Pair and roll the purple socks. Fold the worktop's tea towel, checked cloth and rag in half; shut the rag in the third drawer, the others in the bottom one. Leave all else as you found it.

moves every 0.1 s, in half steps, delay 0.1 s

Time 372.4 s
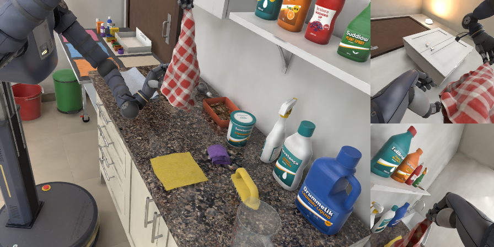C534 R508559504552574458557433453000t514549624i523549625m504551627r487546622l473549610e426537468 L500628522588453490515547413040t515481624i521426625m504426625r487425621l473423609e427657574

L502488500
L501486502
L501486502
L500486500
L500486500
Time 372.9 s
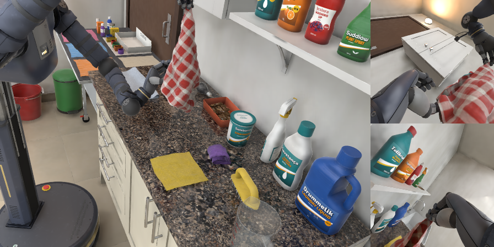C534 R508559504552574458557433453000t514549624i523549625m504551627r487546622l473549610e426537468 L501625523588453490515547413040t515481624i521426625m504426625r487425621l473423609e428656575

L500486500
L500488500
L500488500
L500486502
L500486502
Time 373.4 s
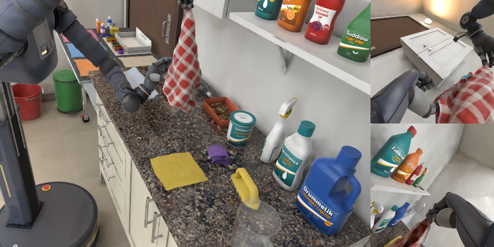C534 R508559504552574458557433453000t514549624i523549625m504551627r487546622l473549610e426537468 L501621523588453490515547413040t515481624i521426625m504426625r487425621l473423609e428655576

hold
hold
hold
hold
hold
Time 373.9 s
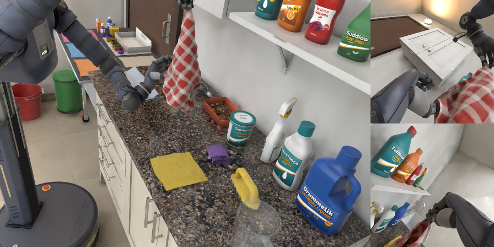C534 R508559504552574458557433453000t514549624i523549625m504551627r487546622l473549610e426537468 L501620523588453490515547413040t515481624i521426625m504426625r487425621l473423609e429655576

hold
hold
hold
hold
hold
hold
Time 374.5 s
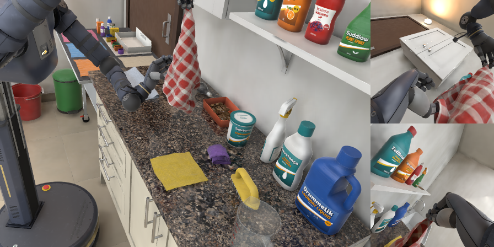C534 R508559504552574458557433453000t514549624i523549625m504551627r487546622l473549610e426537468 L501620523588453490515547413040t515481624i521426625m504426625r487425621l473423609e429655576

hold
hold
hold
hold
hold
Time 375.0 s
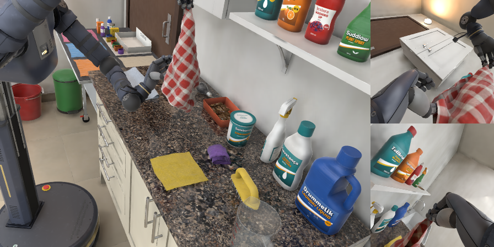C534 R508559504552574458557433453000t514549624i523549625m504551627r487546622l473549610e426537468 L501620523588453490515547413040t515481624i521426625m504426625r487425621l473423609e429655576

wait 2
Lt500495500i500505500m500504500r500505500l500504500
L500500498
L501502496i500505500m500504500r500505500l500504500
L501502496t500496500i500506500m500504500r500505500l500505500
L501502496t500497500i500505500m500504500r500505500l500505500
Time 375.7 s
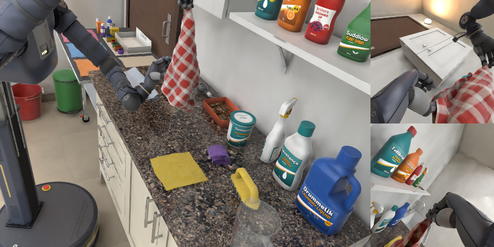C534 R508559504552574458557433453000t514549624i523549625m504551627r487546622l473549610e426537468 L501620522588453490515547413031t515476624i521431626m504430625r487430621l473427609e429655575

L501504496t500497500i500506500m500504500r500505500l500505500
L501504496t500497500i500506500m500504500r500505500l500505500
L501502496t500496500i500506500m500504500r500505500l500505500
L501502496i500506499m500504500r500505500l500505500
L501502496t500496500i500506499m500504500r500505500l500506500
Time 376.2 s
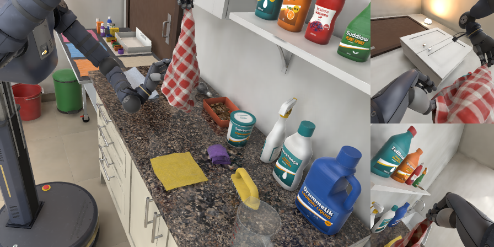C534 R508559504552574458557433453000t514549624i523549625m504551627r487546622l473549610e426537468 L502621521588453490515547413017t515471624i521441625m504437625r487438622l472436609e429655574

L499502496t500496500i500505500m500504500r500505500l500505500
L501504496t500496500m500504500r500505500l500506500
L501504496t500496500i500504500m500504500r500505500l500506500
L501502496t500496500i500505500m500504500r500505500l500506500
L501502496t500496500i500505500m500504500r500505500l500506500
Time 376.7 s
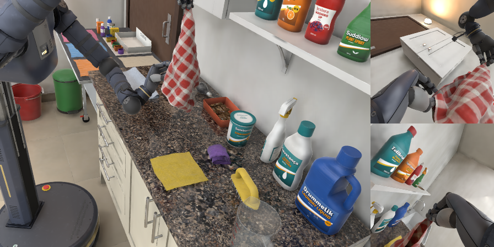C534 R508559504552574458557433453000t514549624i523549625m504551627r487546622l473549610e426537468 L502622520588453490515547413007t515466624i521447625m504442625r487445622l472444609e429655573

Lt500496500i500505499m500504500r500505500l501506500
Lt500495500i500505498m500505500r500505500
Lt500494500i500504499m500505500r500504500
Lt500494500m500505500
Lt500492499m500505500
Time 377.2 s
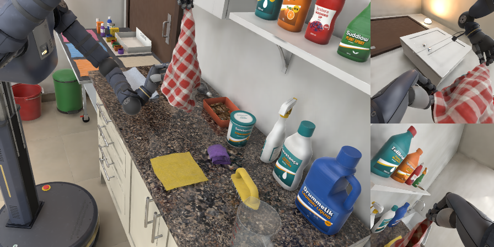C534 R508559504552574458557433453000t514549624i523549625m504551627r487546622l473549610e426537468 L502622520588453490515547413000t515463625i522449626m504449625r487452622l473451610e429655572

Lt500493499i499503499m500501500
Lt501482494i498510496m501503498
Lt503469486i497518492m501507495
Lt505461479i497523489m501510494
hold
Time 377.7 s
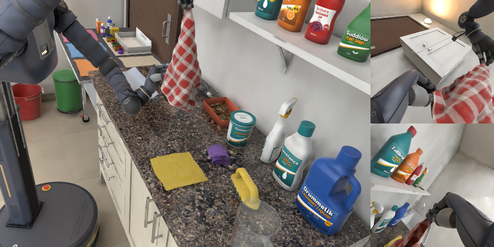C534 R508559504552574458557433453000t514549624i523549625m504551627r487546622l473549610e426537468 L502622520588453490515547413000t515459625i522448626m504450625r487453622l473451609e429655572

Lt504464480
hold
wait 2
Lt505465481
hold
hold
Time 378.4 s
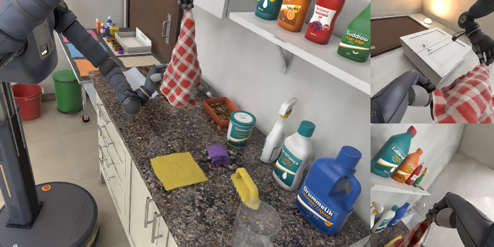C534 R508559504552574458557433453000t514549624i523549625m504551627r487546622l473549610e426537468 L502622520588453490515547413000t515458625i522448626m504451625r487453622l473451609e429655572

R500502498500498500500 L497500503503500503500e503496515
R501506496500494502500 L496498509504502507500
R501506496501492502500 L495498513506502510500
R499506496501492502500 L495498513508502510500
R499508494500492502500 L494498515508500510500
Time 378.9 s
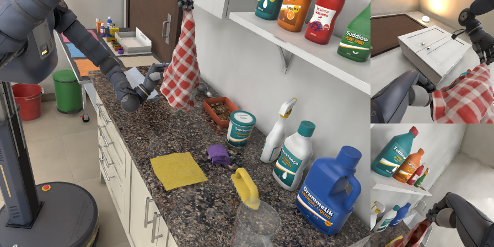C534 R508560504553575460560434455000t514549624i523549625m504551627r487546622l473549610e426537464 L501622522590459488512551415000t515458625i522448626m504451625r487453622l473451609e428655578

R499508494500492502500 L494498515508500510500
R501508494501492502500 L494498517507502512500
R501510494501490502500 L492496517509502512500
R501512494500490502500 L492496519509502512500
R500512492499490504500 L492496517509502512500
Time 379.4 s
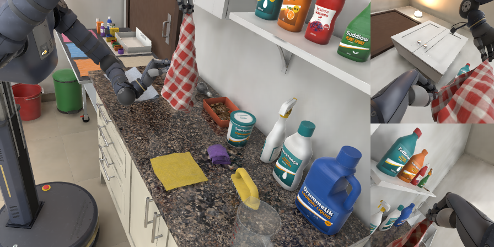C534 R509563502555576465565435460000t514549624i523549625m504551627r487546622l473549610e426537458 L500622526594470484505558419000t515457625i522448626m504451625r487453622l473451609e426656588

R500512492501490504500 L493496519511502515500
R500512492501488502500 L493496519511502515500
R502514492501488502500 L492494519511502515500
R502514492501488504500 L492494519511502515500
R499514494499488504500 L492494519512502517500
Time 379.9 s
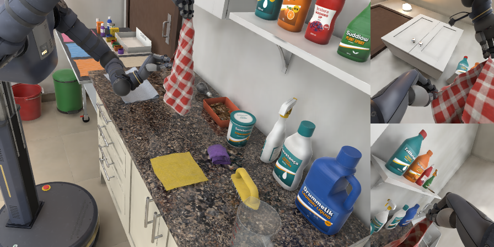C534 R509566501556578470570437466000t514549624i523549625m504551627r487546622l473549610e426538452 L498622530597483480496565424000t515457624i522447626m504451625r487453622l473451609e424655595

R499514494499486504500 L492494519512502517500
R500516492501486504500 L492492519512502517500
R500516492501488504500 L492492519512502517500e498484536
R498518491501488502500 L490492518512502517500
R498518491501486502500e493504470 L489492520512502517500
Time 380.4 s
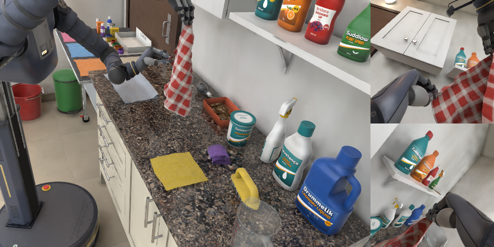C534 R509570499556580477576440475000t514549624i523549625m504551627r487546622l473549610e426539445 L496621535597501477483572433000t515456624i522447626m504451625r487453622l473451609e422653605

R498518491501486504500 L489492520512502517500
R496516493501486504500 L490490518514504518500
R496518493501486504500 L490490516514504518500
R498520491499486504500 L490490516514502518500
R496522491499486504500 L490490516512502519500
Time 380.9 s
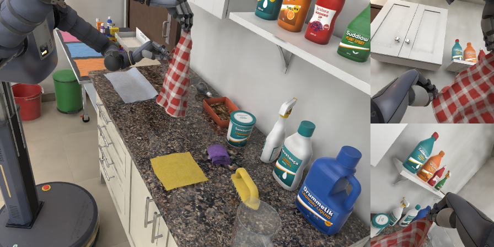C534 R508576497555582485581443485000t514549624i523549625m504551627r487546622l473549610e424542435 L493619541594522476468576444000t515456624i522447626m504451625r487453622l473451609e421648615

R496522491501486504500 L490488516512502519500
R494520492501484504500 L488488516514502520500
R494520492501484504500 L487488513514502520500e510472521
R494520492501486504500 L489488514514502518500
R494522492501486504500 L489488512514502518500
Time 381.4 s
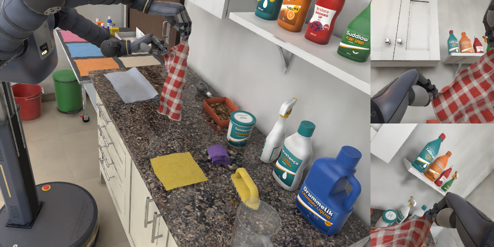C534 R507582495554584493584446497000t514549624i523549625m504551627r487546622l473549610e423546426 L490617545588541478453575454000t515456624i522447627m504451625r487453622l473451609e423641620

R493522494501486504500 L489490512514502520500
R491524494501486504500e491510475 L488488509514502520500
R491522494501486504500 L488488509512502517500
R491520494501486504500 L488488509512502517500
R491522496501486502500 L488488509512502517500
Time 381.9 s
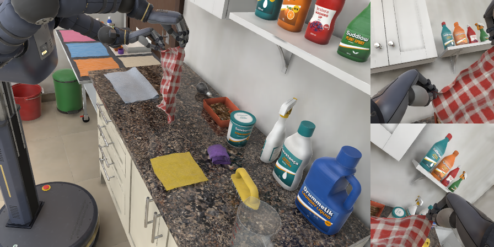C534 R505588494551586501586449507000t514549624i523549625m504551627r487546622l473549610e422550419 L486615548579558482440571464000t514455624i522447627m504451625r487453622l473451609e425636622

R489522495500488502500 L488488507512502517500
R489522495499488504500 L488488506512502517500
R491520496501486504500 L488488506512502517500
R491522496501486504500 L488488506512502517500e519470498
R491520496501488504500 L489488504512502517500
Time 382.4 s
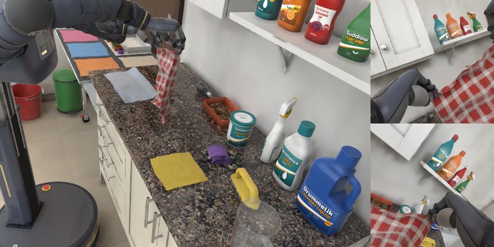C534 R502594493548588507586452518000t514549624i523549625m504551627r487546622l473549610e420554413 L483612550569572488428564473000t514455624i522447627m504451625r487453622l473451609e430629621

R489520495501490502500 L491488504510502517500
R488520497501488502500 L491490504511502515500
R490520498499488504500 L491490504511502515500
R490518498499490504500 L489490502511502515500
R490518498500490502500 L491490502509502514500
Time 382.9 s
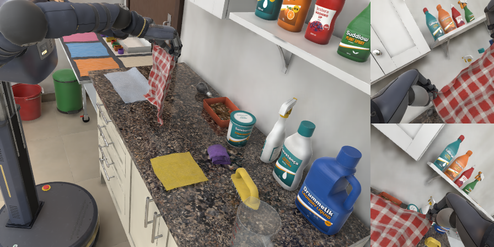C534 R499599492544589512585455527000t514549624i523549625m504551627r487546622l473549610e419558409 L480610551557582495419556481000t514455624i522447627m504451625r487453622l473451609e434623619

R490516498501490502500 L491490502509502512500
R492516498501490502500e494504492 L492492500509502512500e514474493
R492516498501492502500e493502494 L492492500510502511500e513464499
R492514500500492502500e496506493 L492492500508502510500e510452509
R492512500500492502500 L491492502506500510500e506444512
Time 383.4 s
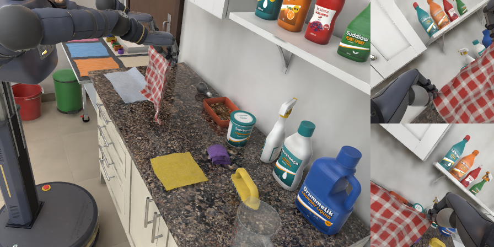C534 R497604492541590516584456533000t514549624i523549625m504551627r487546622l473549610e417560406 L477608551549587501413548487000t514455624i522447627m504451625r487453622l473451609e437618618

R492510500500492502500 L494492501506500510500e506450512
R494510501500494502500 L496494501506500510500e504462507
R496506501
L498498500
R500500500
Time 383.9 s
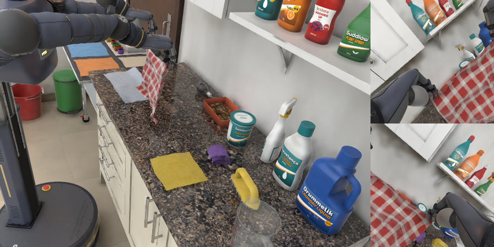C534 R495606492539590518582457538000t514549624i523549625m504551627r487546622l473549610e417561405 L476606552542591505410542489000t514454624i522447627m504451625r487453622l473451609e439607620

hold
L500500500
hold
hold
hold
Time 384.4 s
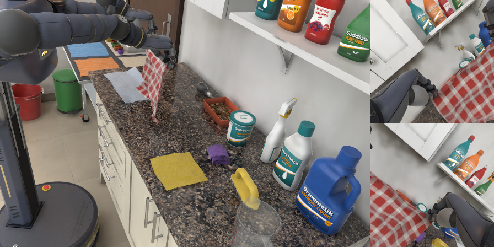C534 R496606492539590518582457538000t514549624i523549625m504551627r487546622l473549610e417561405 L476607552542591505410542489000t514454624i522447627m504451625r487453622l473451609e439607620

hold
hold
hold
R489508495499500504500 L494508499500500502500e497490503
R479516491499502506500 L489516495501500506500e499488504
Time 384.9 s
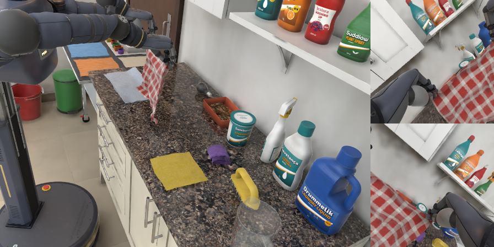C534 R495606492539591518582458538000t514549624i523549625m504551627r487546622l473549610e417561405 L476607552542591505410542489000t514454624i522446627m504451625r487453622l473451609e439607620

R474518490499504506500 L485518494501500506500e500488502
R473520492497502505500 L485518492499500506500e500490500
R477520493496502507500 L487520495498500508500e499496506
R479522493496502507500 L487522495498500508500e500498502
R481522493496502507500 L487522495500500508500e501498502
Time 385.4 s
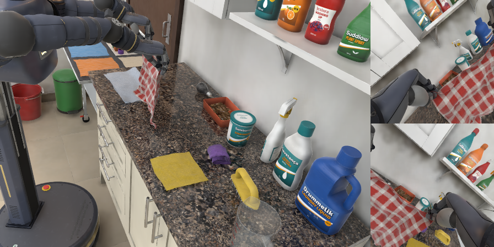C534 R488613490533593515586464536000t514550623i523548625m504552627r487546622l473549610e414562403 L471613550535593504407536489000t514454624i522446627m504451625r487453622l473451609e438605621

R481524493496502507500 L487522495501500506500e500496498
R481522493499500506500 L485522492500502508500e499492504
R481524495499500506500 L485524494498500508500e497484505
R481528495496500507500 L484526496498500508500e496484509
R482528496496500509500 L484526496498500508500e496480507
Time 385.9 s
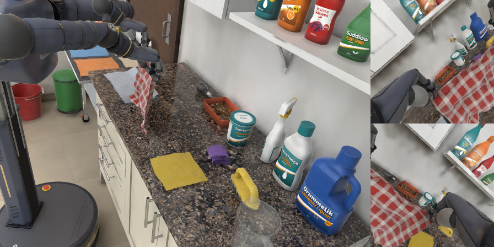C534 R484618488528595512588469536000t514550623i523548625m504552627r487546622l473549610e414563402 L468619549530595504405530489000t514454623i522446627m504451625r487453622l473451609e438603621

R484528496496500507500 L484528496500500508500e498480508
R486526497497500505500 L486526497500500508500e497478503
R492528498 L490528498e496490507
R500528500500500502500 L498526500e496494509
R510528502500500502500 L510526502
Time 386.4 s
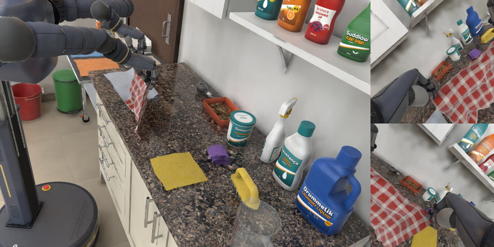C534 R480627487523597510589475537000t514550623i523548625m504552627r487546622l473549610e415566402 L464627548524597503404524489000t514454623i522446627m504450625r487453622l473451609e437598623

R518522504 L519522505e491498510
R523522507 L525524508e490498514
R525524508 L525524508
R525524506 L523524507
R525520506 L523520505
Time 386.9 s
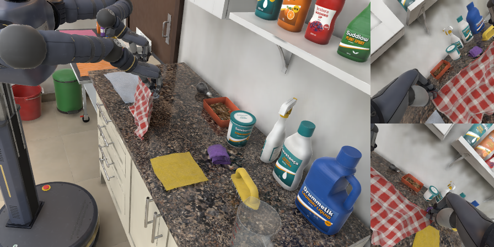C534 R486633489522597510590476537000t514550623i523548625m504552627r487546622l473549610e420569405 L470633549524597503404524489000t514454623i522446627m504450625r487453622l473451609e435600626

R523522505e522506511 L523522505
R521522505e522506513 L523522505
R521520507 L521522507
R523522507 L523522507
R523520507 L523520507
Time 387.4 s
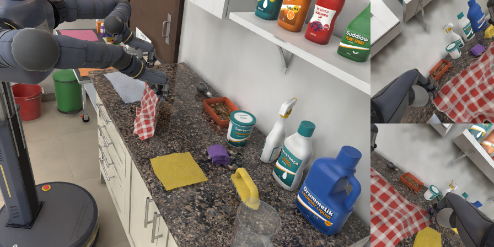C534 R492639490522597510590476537000t514550623i523548625m504552627r487546622l473549610e426571408 L477639551524597503404524489000t514454623i522446627m504450625r487453622l473451609e433602628

R523520505 L523520505
R523520505 L523520505
R523520505 L523520505e495522503
R523522505 L523522507e493526503
R523520505 L523522507e495516503
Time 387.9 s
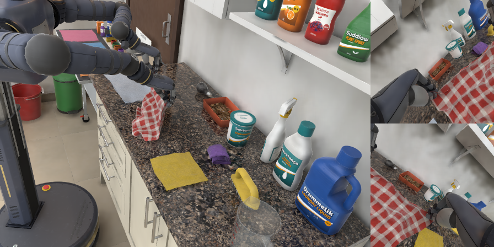C534 R499645492522597510590476537000t514550623i523548625m504552627r487546622l473549610e430575411 L483645553524597503404524489000t514454623i522446627m504450625r487453622l473451609e432607628

R523522507 L523520505
R523520507 L523520505
R523520505 L521520505
R523520505 L521522505
R521522505 L523522507500500502500
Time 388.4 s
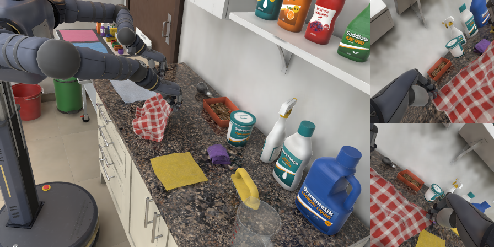C534 R505650493522597510590476537000t514550623i523548625m504552627r487546622l473549610e434578415 L489650554524597503404524489000t514454623i522446627m504450625r487453622l473451609e432609629

R523520505500500500500 L523522505
R523522507e515506522 L523520505
R523522507e515506522 L521522505
R523520505500500502500e514510520 L523522507
R521520505e512510517 L523520507500500502500
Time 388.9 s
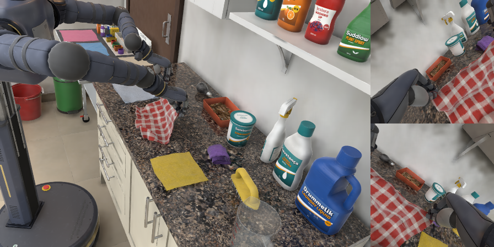C534 R511656495521597509590477537000t514550623i523548625m504552627r487546622l473549610e438581420 L496657556523597503403523489000t514454623i522446627m504450625r487453622l473451609e431612628

R521522505e514512520 L521520505
R523522505e514514520 L523520505
R523522505500500502500e513512522 L523522507
R523520505e513514522 L523522507500500502500
R523520507 L521522507
